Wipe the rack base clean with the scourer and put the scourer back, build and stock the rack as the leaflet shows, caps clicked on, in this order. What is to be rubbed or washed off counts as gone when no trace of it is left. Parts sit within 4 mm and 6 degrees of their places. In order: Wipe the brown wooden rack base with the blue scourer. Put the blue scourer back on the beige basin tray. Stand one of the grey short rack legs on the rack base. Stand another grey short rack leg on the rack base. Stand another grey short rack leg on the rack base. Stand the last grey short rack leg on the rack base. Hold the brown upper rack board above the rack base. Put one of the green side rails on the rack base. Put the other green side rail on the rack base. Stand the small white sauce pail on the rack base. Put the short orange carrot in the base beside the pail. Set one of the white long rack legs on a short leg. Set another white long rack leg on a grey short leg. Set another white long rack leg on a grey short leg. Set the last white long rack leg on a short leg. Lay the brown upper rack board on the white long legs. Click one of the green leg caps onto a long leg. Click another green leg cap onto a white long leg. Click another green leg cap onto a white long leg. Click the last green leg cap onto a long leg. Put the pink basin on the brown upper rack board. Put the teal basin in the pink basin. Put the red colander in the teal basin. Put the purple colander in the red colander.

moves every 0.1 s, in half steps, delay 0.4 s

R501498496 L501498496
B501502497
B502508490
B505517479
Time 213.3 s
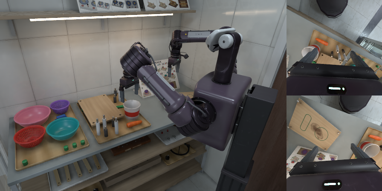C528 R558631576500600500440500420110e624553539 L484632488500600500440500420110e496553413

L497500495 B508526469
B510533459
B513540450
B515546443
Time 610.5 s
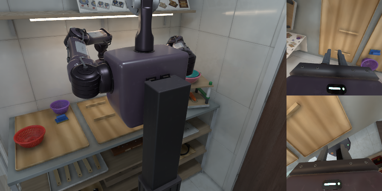C528 R491666503500600501600500506042e551566533 L441627553512599512421517441022e425548469

L475512479498498502504
L446524459497496503500
L428534444495494503500
L421540438493492506500
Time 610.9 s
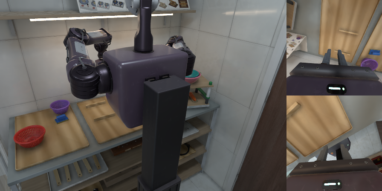C528 R493666504500600501600500506042e551566533 L443627553511599512421516441022e425548469

L420544436493492506500e446510471
L423542437493494506500e452506470
L421540438493494508500
L421542438493492508500
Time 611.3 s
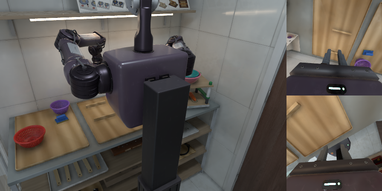C528 R492666503500600501600500506042e551566533 L428635543508599509423511437026e413550463

L419544438493492506500
L419542440493494506500
L421542438493494506500
L421542438493492506500
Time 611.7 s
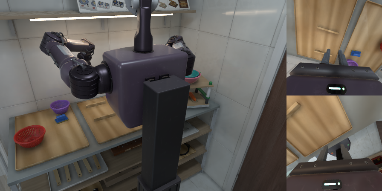C528 R492666504500600501600500506042e551566533 L411644529502600504426504433026e401552455

L421542438493492506500
L421542438493492508500
L421540440493492508500
L421540440493494506500e481538480
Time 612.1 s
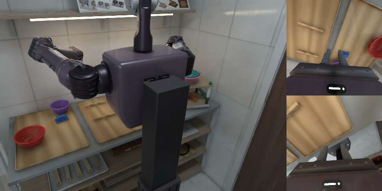C528 R492666504500600501600500506042e551566533 L393654516499600499430498429026e393556447

L421542440493494506500
L421542440493492508500
L421540440493492508500
L425538441493494506500e494536491
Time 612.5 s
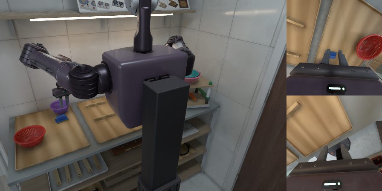C528 R492666503500600501600500506042e551566533 L375664503494600493434491425026e387562441

L440534450493494506500e498538498
L455524463495496505500e502528502
L477510480e503512505
hold
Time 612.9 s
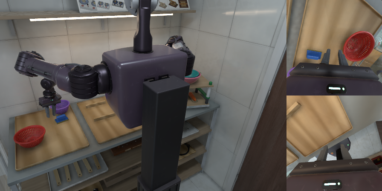C528 R492666503500600501600500506042e551566533 L357673490490599487439484423026e384568436

L504498499
hold
L503502497
L501520494
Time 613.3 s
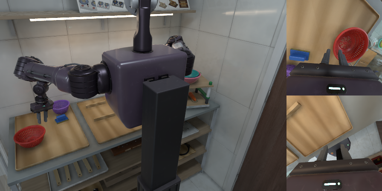C528 R492666503500600501600500506042e551566533 L351677485489598485440481422026e384571435

L500540492500498502500
L498542492
L499532494500500500474e510536510
L501516496
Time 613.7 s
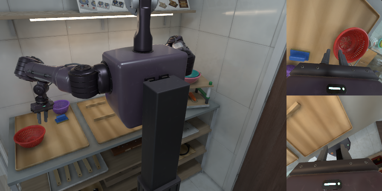C528 R492666503500600501600500506042e551566533 L351679484489598485440481422026e384573436

L503506495
hold
hold
hold
